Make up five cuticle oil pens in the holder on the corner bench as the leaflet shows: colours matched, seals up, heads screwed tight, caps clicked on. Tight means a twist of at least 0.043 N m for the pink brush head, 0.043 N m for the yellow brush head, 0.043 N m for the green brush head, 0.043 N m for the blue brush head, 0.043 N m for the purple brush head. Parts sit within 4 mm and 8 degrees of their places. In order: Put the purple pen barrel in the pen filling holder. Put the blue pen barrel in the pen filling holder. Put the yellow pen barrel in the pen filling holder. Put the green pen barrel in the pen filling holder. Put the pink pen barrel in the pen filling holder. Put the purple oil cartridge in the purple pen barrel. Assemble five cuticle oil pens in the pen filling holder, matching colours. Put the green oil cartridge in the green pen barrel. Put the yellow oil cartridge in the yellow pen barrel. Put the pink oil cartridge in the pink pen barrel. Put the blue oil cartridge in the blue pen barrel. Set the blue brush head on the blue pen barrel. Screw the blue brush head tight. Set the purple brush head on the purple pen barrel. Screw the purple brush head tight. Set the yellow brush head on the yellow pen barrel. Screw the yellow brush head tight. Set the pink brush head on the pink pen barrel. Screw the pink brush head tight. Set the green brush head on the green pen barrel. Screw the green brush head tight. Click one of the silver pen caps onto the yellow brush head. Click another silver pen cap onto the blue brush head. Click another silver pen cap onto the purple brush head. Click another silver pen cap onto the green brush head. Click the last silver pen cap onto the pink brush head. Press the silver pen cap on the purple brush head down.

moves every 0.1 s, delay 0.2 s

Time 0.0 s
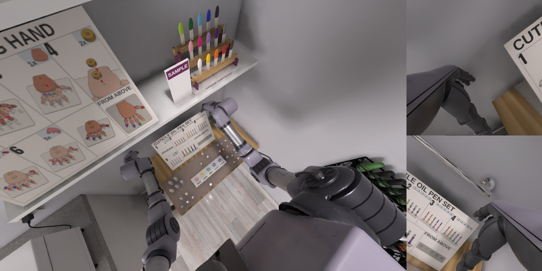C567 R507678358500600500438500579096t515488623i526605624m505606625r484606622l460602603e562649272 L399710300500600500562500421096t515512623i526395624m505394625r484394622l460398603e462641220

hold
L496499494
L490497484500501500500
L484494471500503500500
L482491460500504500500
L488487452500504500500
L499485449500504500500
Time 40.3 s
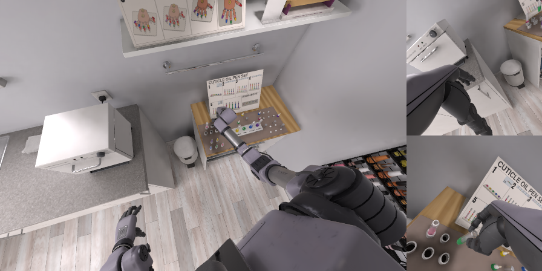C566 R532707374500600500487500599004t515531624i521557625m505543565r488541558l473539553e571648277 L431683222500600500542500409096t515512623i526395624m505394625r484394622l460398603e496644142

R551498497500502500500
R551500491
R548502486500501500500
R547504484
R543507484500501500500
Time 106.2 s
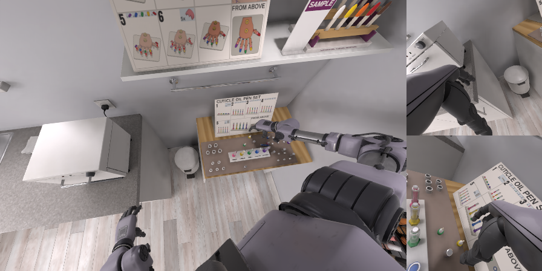C566 R589707344500600501420499560051t515501625i525591626m505544574r489540566l473537559e635600280 L427684223500600500540500409096t515512623i526395624m505394625r484394622l460398603e490646143

R525516490499487500500
R532521488499483500500
R533524487500482500500
R532525488500483500500
R523521490500486500500
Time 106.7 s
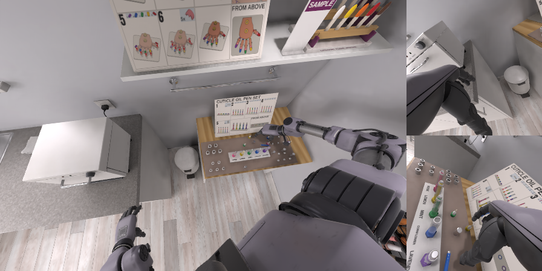C566 R602715339501600500409501542052t515501625i525591626m505544574r489540566l473537560e633603282 L427684223500600500540500409096t515512623i526395624m505394625r484394622l460398603e490646143

R515518493499490500500
R507511497499495500500
hold
R501500500500499499500
hold
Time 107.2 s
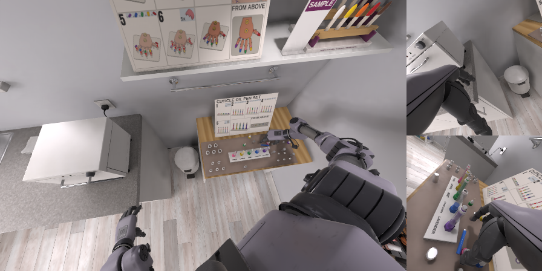C566 R613725335499600500402499521052t515501625i525591626m505544574r489540566l473537560e625617281 L427684223500600500540500409096t515512623i526395624m505394625r484394622l460398603e490646143

hold
R501506501500500501500
R502514502501500502500
R501517502
R500516501500500501500
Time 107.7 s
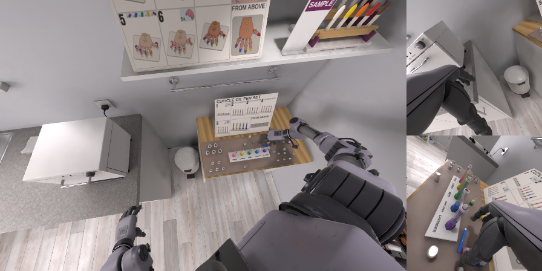C566 R613726335499600500402500520052t515501625i525591626m505544574r489540566l473537560e623618282 L427684223500600500540500409096t515512623i526395624m505394625r484394622l460398603e490646143

R501514501
R499513500
R499509499
hold
hold
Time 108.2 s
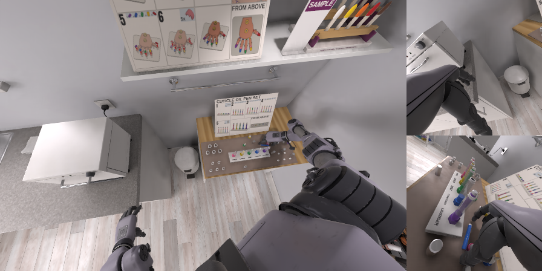C566 R613734335497600501402497520052t515501625i525591626m505544574r489540566l473537560e610627288 L427684223500600500540500409096t515512623i526395624m505394625r484394622l460398603e490646143

hold
hold
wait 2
R500501500
hold
R499501500
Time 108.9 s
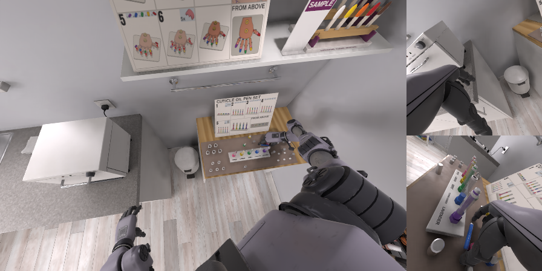C566 R613735335497600500402497520052t515501625i525591626m505544574r489540566l473537560e608628290 L427684223500600500540500409096t515512623i526395624m505394625r484394622l460398603e490646143

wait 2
Rt500499500
Rt501502499i500497498
Ri500496498
Rt500503499i499495496
Rt500505494i500495493
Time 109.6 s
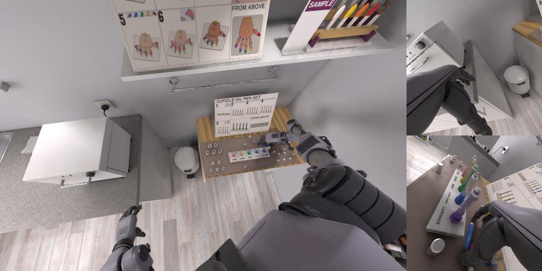C566 R613735335497600500402497520051t515501625i524590626m505544574r489540566l473537560e607628291 L427684223500600500540500409096t515512623i526395624m505394625r484394622l460398603e490646143

Rt500505493i500496493
Rt500504493i500496493
Rt500505493i500496493
Rt500505493i500495493
Rt500505493i500496496
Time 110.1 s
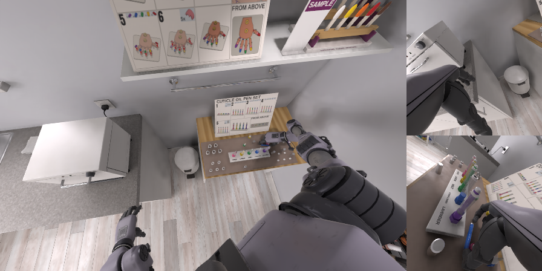C566 R613735335497600500402497520039t515508617i524582616m505544574r489540566l473537560e607628291 L427684223500600500540500409096t515512623i526395624m505394625r484394622l460398603e490646143

Rt500505495i500495498
Rt500505498i500496500
Rt500505499i500495500
Rt500505500i500495500
Rt500505500i500495500
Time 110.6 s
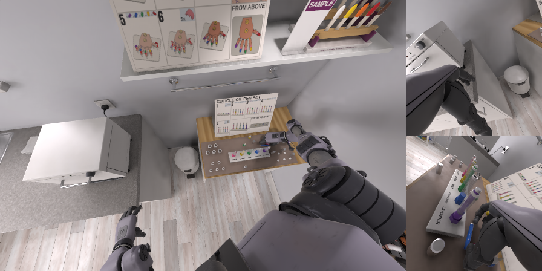C566 R613735335497600500402497520027t516517609i523574610m505544574r489540566l473537560e607628291 L427684223500600500540500409096t515512623i526395624m505394625r484394622l460398603e490646143

Rt500504500i500495500
Rt500503500i500495500
Rt500502500i500495500
Rt500502500i500495500
Rt500503500i500495500
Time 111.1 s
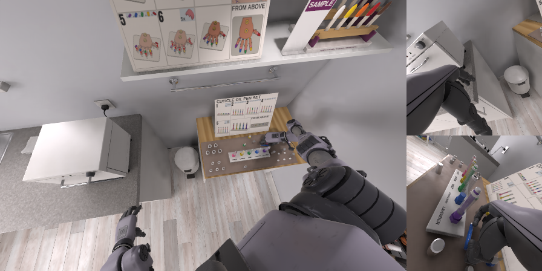C566 R613735335497600500402497520017t516523609i523567610m505544574r489540566l473537560e607628291 L427684223500600500540500409096t515512623i526395624m505394625r484394622l460398603e490646143

Rt500503500i500495500
Rt500504500i500495500
Rt500504500i500495500
Rt500504500i500495500
Rt500504500i500495500
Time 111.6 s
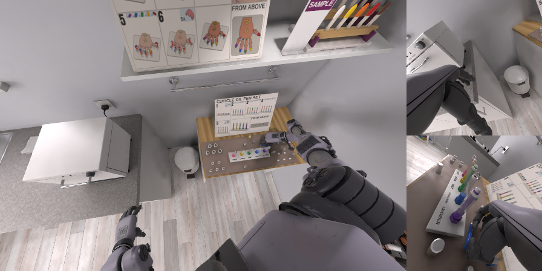C566 R613735335497600500402497520009t516528609i522559610m505544574r489540566l473537560e607628291 L427684223500600500540500409096t515512623i526395624m505394625r484394622l460398603e490646143

Rt500504500i500495500
Rt500505500i500496500
Rt500505500
R500501500t500505500
Rt500505500
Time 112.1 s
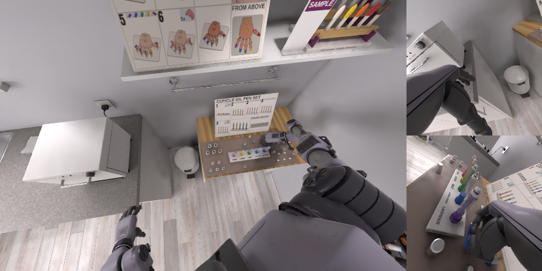C566 R613735335497600500402497520000t516534609i521551610m505544574r489540566l473537560e607628291 L427684223500600500540500409096t515512623i526395624m505394625r484394622l460398603e490646143

Rt500505500
Rt500503499i500499499
Rt500503498i500497498m500500499r500500499l500500499
Ri500496498m500500497r500500497l500500498
R501495500l500500497
R501488499m500500497r500500497
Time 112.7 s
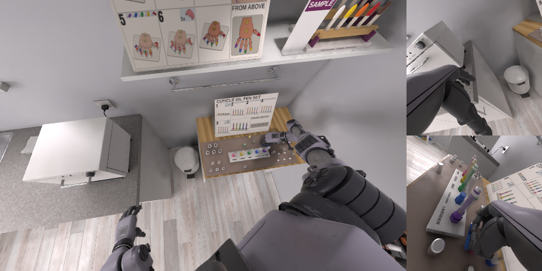C566 R613736335497600501402497520000t516540609i521551610m505544574r489540566l473537559e606628292 L427684223500600500540500409096t515512623i526395624m505394625r484394622l460398603e490646143

R501482497m500500497r500501498l500501498
R499480499r500501498
R499482500m500500498l500501499
R500485500l500500499
R500491499l500500499
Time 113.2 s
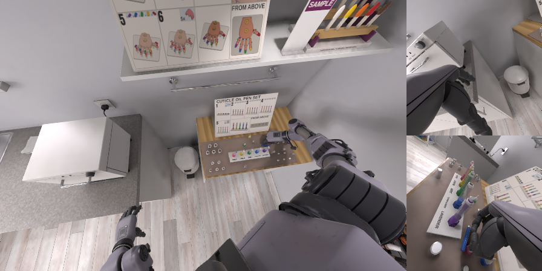C566 R613729335498600500402498520000t515540609i521550610m505544569r489541561l473538556e619622283 L427684223500600500540500409096t515512623i526395624m505394625r484394622l460398603e490645143

hold
R499500500
Rt501502499i500498499
hold
Rt500499501i500502503
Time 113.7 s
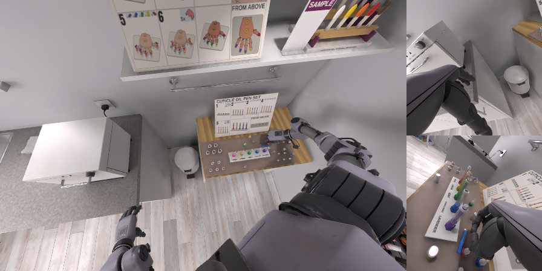C566 R613725334498600500402498520000t515540609i521550610m505544568r489541561l473538555e624617282 L427684223500600500540500409096t515512623i526395624m505394625r484394622l460398603e490646143

Rt499489510i501518514m500500501
Rt497468516i503539517m500500503r500500502l500500501
Rt500456513i504549510m500500505r500499504l500499503
Rt501463505i503533501m500500505r500499505l500499504
Rt502478498l500499504
Rt501490498i501505499l500500502
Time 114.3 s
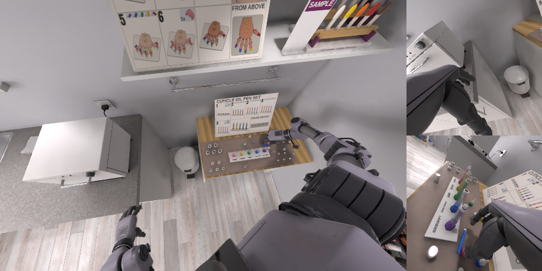C566 R613725335497600500402497520040t513511625i524588628m505544571r489541563l473538556e624617282 L427684223500600500540500409096t515512623i526395624m505394625r484394622l460398603e490646143

hold
hold
Rt500503501i500498500
Rt500507502i499493501
Rt500509501i499492501
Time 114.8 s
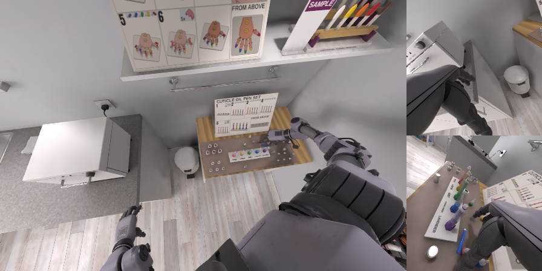C566 R613725335497600500402497520072t515487623i526604625m505544574r489540566l473538559e624617282 L427684223500600500540500409096t515512623i526395624m505394625r484394622l460398603e490646143

Rt500510500i500494500
Rt500504500i500495500
Rt500504500i500495500
Rt500504500i500496500
Rt499500500i500499500
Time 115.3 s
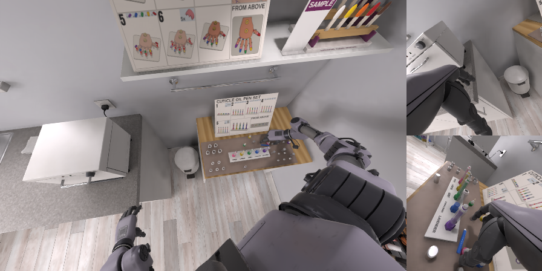C566 R613725335497600500402497520055t515499624i525594626m505544574r489540566l473538559e624617282 L427684223500600500540500409096t515512623i526395624m505394625r484394622l460398603e490646143

Rt500501500
Ri500500501
Ri500499500
Ri500499500
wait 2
R500506501
R500514501
R499518501
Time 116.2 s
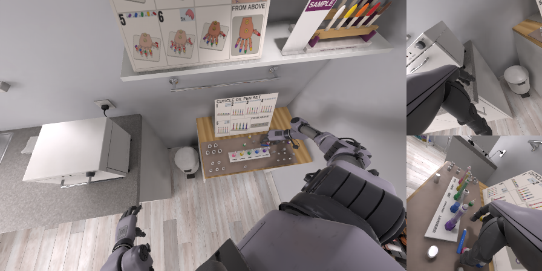C566 R613725335497600500402497520050t515502624i524590626m505544574r489540566l473538559e624617282 L427684223500600500540500409096t515512623i526395624m505394625r484394622l460398603e490646143

R499516501
R501514501
R500513500
R499509499
hold
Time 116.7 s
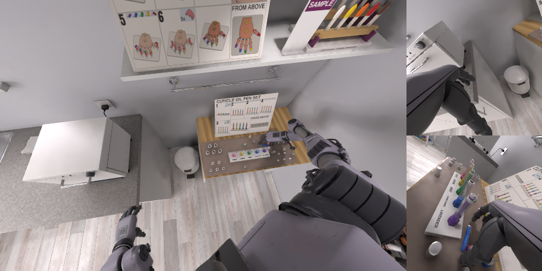C566 R613733335497600501402497520050t515502624i524590626m505544574r489540566l473538559e614626286 L427684223500600500540500409096t515512623i526395624m505394625r484394622l460398603e490646143

hold
hold
R500500501500501500500
hold
R500501500
